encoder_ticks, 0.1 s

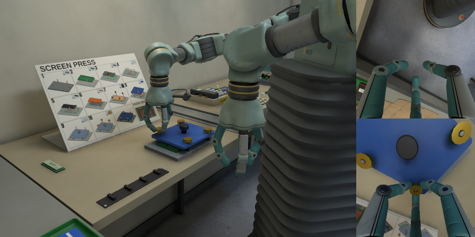R joints 72 18 -76 73 -146 113 152, 579 -98 858, 0 0 -100, 73 69 0, 22, tips 0 -18 146, 16 9 147, -17 10 146. L joints 109 51 -124 112 -109 81 -130, 452 291 921, 0 0 -100, -96 -29 0, 36, tips 0 26 146, 23 -13 147, -23 -13 147. Torso joints 373. Base. Camera 675 832 1229, -16 -93 -34, -99 16 0
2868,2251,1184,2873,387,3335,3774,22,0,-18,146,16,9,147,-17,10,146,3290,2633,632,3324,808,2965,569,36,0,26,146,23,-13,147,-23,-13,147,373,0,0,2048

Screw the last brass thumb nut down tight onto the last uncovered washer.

2872,2252,1178,2875,394,3332,3745,8,0,-16,145,13,8,146,-15,9,145,3291,2633,632,3324,808,2965,570,37,0,27,146,23,-14,147,-23,-13,146,373,0,0,2048
